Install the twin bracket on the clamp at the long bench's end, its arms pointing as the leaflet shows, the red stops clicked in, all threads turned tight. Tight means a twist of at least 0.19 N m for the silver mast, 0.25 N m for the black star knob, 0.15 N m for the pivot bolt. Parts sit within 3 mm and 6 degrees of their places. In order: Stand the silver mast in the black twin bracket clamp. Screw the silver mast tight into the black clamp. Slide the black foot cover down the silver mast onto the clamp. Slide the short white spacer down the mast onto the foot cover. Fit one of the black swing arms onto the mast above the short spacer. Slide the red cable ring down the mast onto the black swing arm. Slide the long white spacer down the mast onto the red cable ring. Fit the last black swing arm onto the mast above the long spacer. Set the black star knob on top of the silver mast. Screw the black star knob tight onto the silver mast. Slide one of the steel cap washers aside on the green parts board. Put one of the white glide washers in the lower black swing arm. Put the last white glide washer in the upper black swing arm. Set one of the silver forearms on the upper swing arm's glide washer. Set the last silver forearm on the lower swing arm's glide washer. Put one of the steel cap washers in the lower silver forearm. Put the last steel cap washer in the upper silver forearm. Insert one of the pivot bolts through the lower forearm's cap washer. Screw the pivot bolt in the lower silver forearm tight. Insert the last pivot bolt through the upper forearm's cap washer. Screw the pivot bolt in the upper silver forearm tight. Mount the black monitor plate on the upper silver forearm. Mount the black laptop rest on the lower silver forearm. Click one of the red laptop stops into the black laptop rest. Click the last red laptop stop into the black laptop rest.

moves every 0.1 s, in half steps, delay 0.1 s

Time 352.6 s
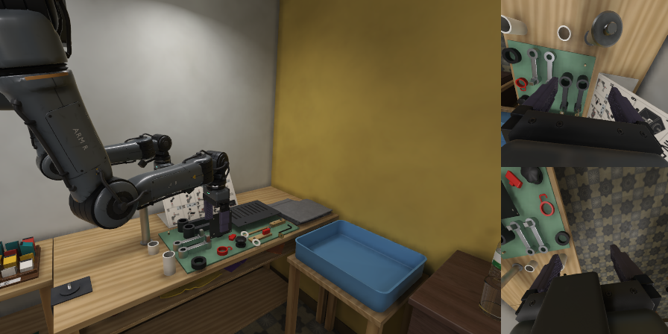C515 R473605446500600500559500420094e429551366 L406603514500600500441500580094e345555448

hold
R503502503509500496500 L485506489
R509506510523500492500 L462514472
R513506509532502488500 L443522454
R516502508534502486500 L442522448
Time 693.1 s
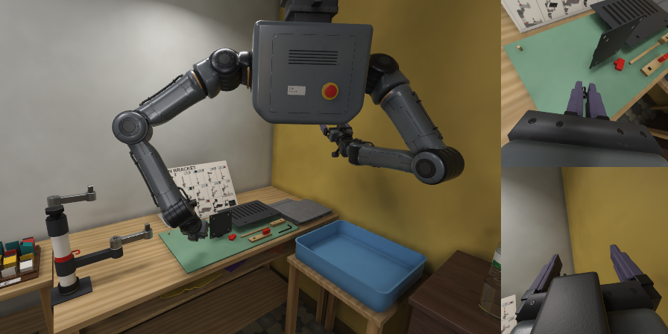C515 R597527557490461591599494508094e631543421 L450637484508572569599500488012e409522443

L413442490464500503500
L411442491464500505500
L413440490464500505500
L413440488464500503500
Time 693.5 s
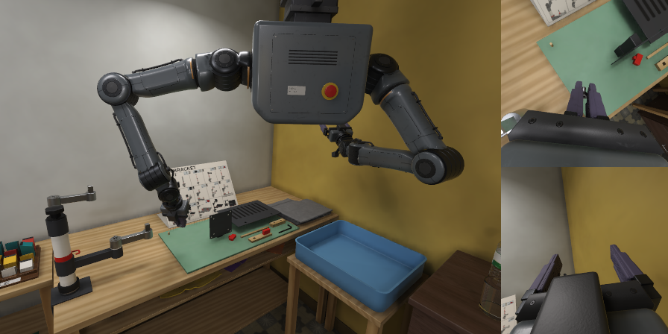C515 R597526557490461591599494508094e631543421 L429622481505590544599500489012e394488463

L410440487464500503500
L410440485464500505500
L411440483464500505500
L412442478464500503500
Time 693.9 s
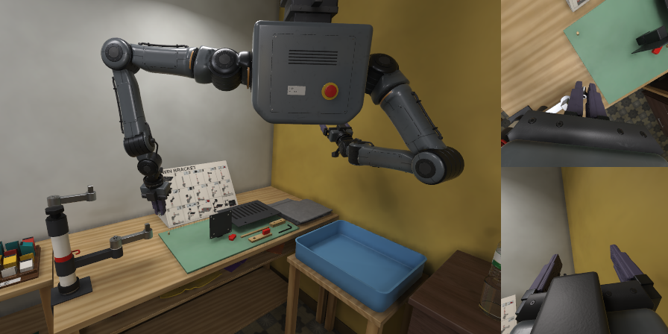C515 R597526557490461591599494508094e631543421 L409608478502598518599501489012e396463477

L411444474464498503500
L410444471464494503500
L411444464464492503500
L412446460466492502500
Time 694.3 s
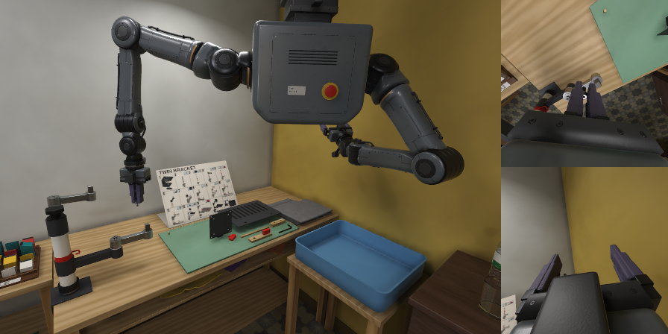C515 R597526557490461591599494508094e631543421 L392597474499600495600500491012e400452483

L413450456472492503500
L414454453480492501500
L412460452490490500500
L409464456498490500500
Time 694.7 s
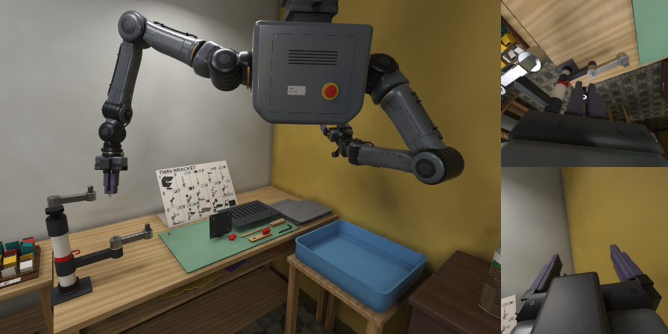C515 R597526557490461592599494508094e631543421 L370585463499596473600500498012e403448487

L405472464500492500500
L400482471500492500500
L398494480500492500500
L399504490500492502500
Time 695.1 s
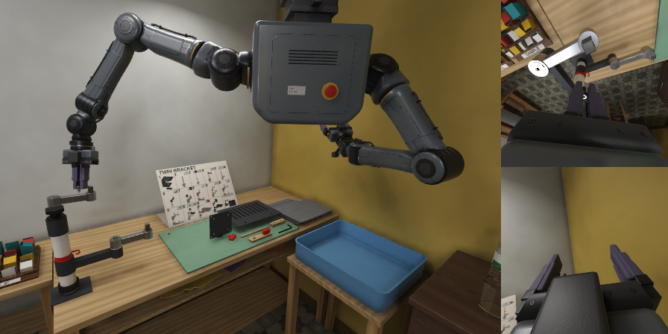C515 R597526557490461592599494508094e631543421 L351580456501596472600500505012e400452483

L409510498500492502500
L428510499500494502500
L459506500
L485502499
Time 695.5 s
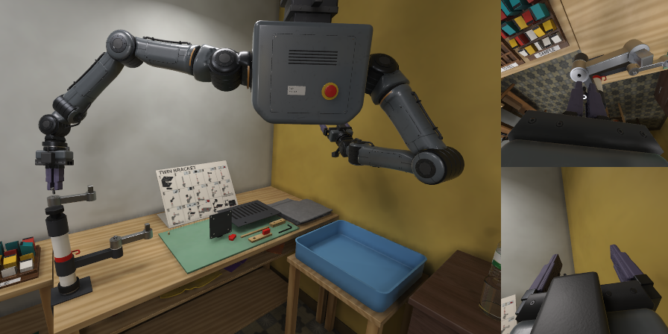C515 R597526557490461592599494508094e631543421 L332581455503596473599500511012e396466478

hold
hold
hold
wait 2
L499504515
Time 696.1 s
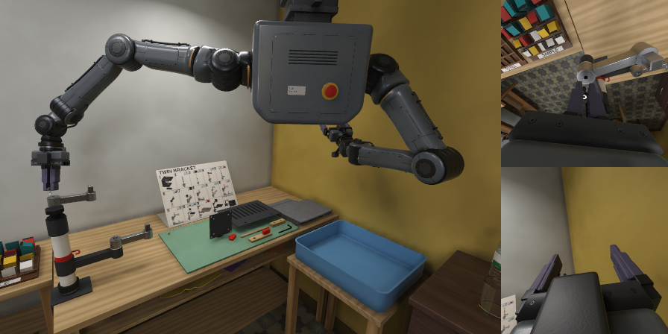C515 R597526557490461592599494508094e631543421 L330581455502596473599501511012e395467477

L496510528
L497512521
L499510506
L500506500
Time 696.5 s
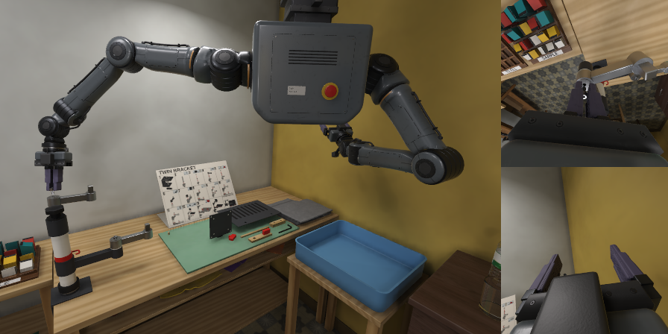C515 R597526557490461592599494508094e631543421 L330583459502596473599501511012e395470478

L500506500
L500506500
L500506500
L500504498
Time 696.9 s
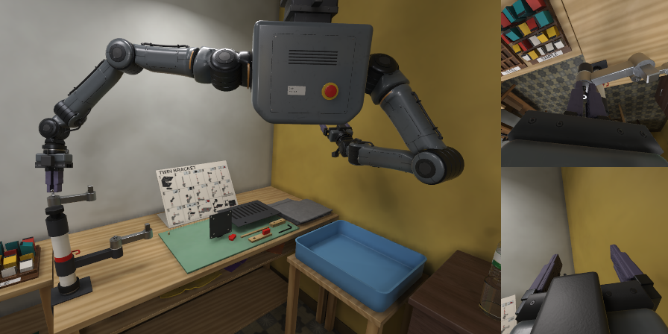C515 R597526557490461592599494508094e631543421 L330584459502596473599501511012e395471478

hold
L501504498
L500506500
L500508500
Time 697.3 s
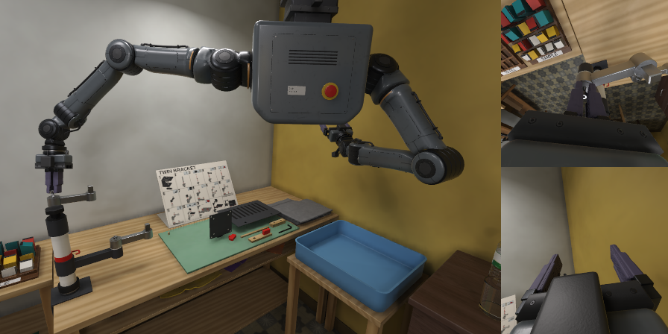C515 R597526557490461592599494508094e631543421 L330585459502596473599501511012e395471478

L500506500
L500504500
hold
hold
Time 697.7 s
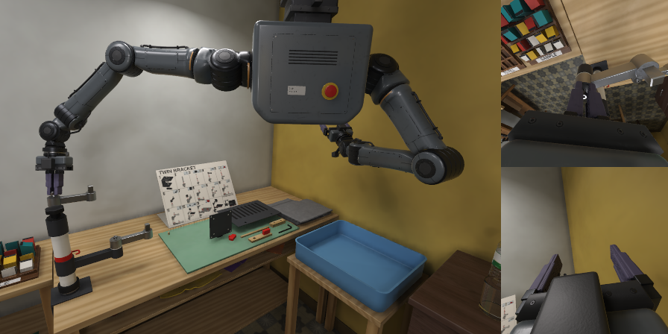C515 R597526557490461592599494508094e631543421 L330587458502596473599501511012e395472477

L500500500500500500512
hold
hold
hold
hold
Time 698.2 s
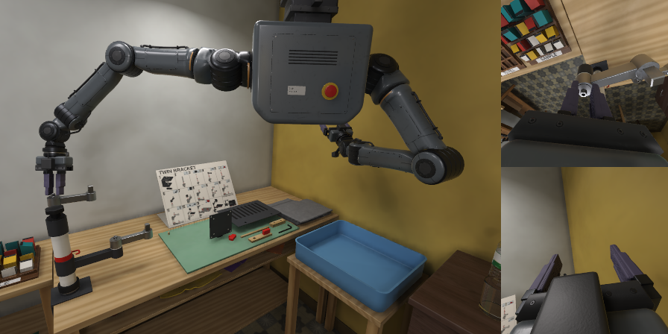C515 R597526557490461592599494508094e631543421 L330587458502596473599501511024e395472477

hold
L499498496515500501500
L499498494530500503500
L500500490536498504500
L504500491533500502500
